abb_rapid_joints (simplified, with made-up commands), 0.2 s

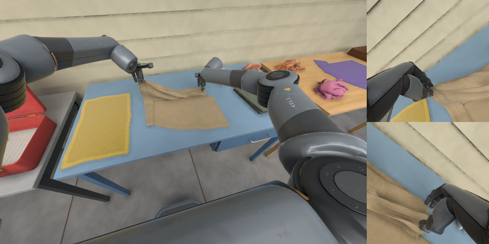R joints 75 48 -91 55 76 -37 40, 787 -317 880, -1 0 -100, 100 -8 -1, 42, tips 17 17 124, 26 76 125, 6 77 125, -15 77 121. L joints 104 34 -115 52 -87 36 -130, 778 61 999, 17 0 -99, -99 -1 -17, 0, tips 17 -41 124, 24 -57 126, 6 -58 126, -13 -49 121. Torso joints 643. Base. Head -14 52. Camera 124 -19 1392, 60 -15 -78, -25 -97 0
T_ROB_R: MoveAbsJ [74.7,47.8,-91.0,54.8,76.4,-37.1,40.1], v10, fine, tool0;
T_ROB_R: g_MoveTo 42.4;
T_ROB_R: Set_thumb [16.8,17.3,123.7];
T_ROB_R: Set_index [26.2,76.0,125.0];
T_ROB_R: Set_middle [5.6,76.6,124.9];
T_ROB_R: Set_ring [-15.3,76.9,121.4];
T_ROB_L: MoveAbsJ [104.2,33.9,-114.8,52.3,-86.6,36.4,-129.5], v10, fine, tool0;
T_ROB_L: g_MoveTo 0.2;
T_ROB_L: Set_thumb [16.6,-40.9,124.1];
T_ROB_L: Set_index [24.4,-57.2,125.9];
T_ROB_L: Set_middle [5.6,-58.1,125.5];
T_ROB_L: Set_ring [-12.7,-48.6,121.1];
Set_torso [643.5];
Set_base [0.0,0.0,0.0];
Set_head [-14.3,51.6];

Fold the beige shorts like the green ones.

T_ROB_R: MoveAbsJ [73.8,46.4,-90.1,52.3,78.5,-36.1,35.5], v50, fine, tool0;
T_ROB_R: g_MoveTo 42.3;
T_ROB_R: Set_thumb [17.0,17.9,123.7];
T_ROB_R: Set_index [26.1,76.3,125.0];
T_ROB_R: Set_middle [5.6,76.4,124.0];
T_ROB_R: Set_ring [-15.6,76.7,121.3];
T_ROB_L: MoveAbsJ [104.2,33.9,-114.8,52.3,-86.6,36.4,-129.6], v10, fine, tool0;
T_ROB_L: g_MoveTo 0.0;
T_ROB_L: Set_thumb [20.7,-71.3,109.4];
T_ROB_L: Set_index [22.4,-36.6,117.1];
T_ROB_L: Set_middle [5.6,-46.4,120.2];
T_ROB_L: Set_ring [-13.2,-48.7,121.0];
Set_base [0.0,-0.1,0.0];
